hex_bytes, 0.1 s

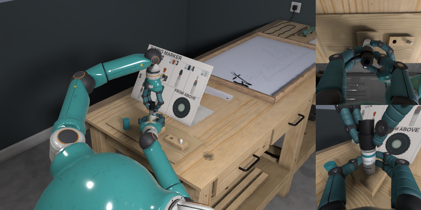R -28 826 1290, 5 17 98, 100 0 -5, 25, tips 0 -21 145, 12 22 146, -12 22 146. L -24 772 1296, -1 100 1, 68 1 -73, 21, tips 0 19 145, 12 -19 146, -12 -21 147. Camera 914, 0 51 86, 100 0 0

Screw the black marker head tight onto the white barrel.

800800800800800800EAC8008008008008008008008008007FA7FF801801803AD0F24800800800800800800800800800
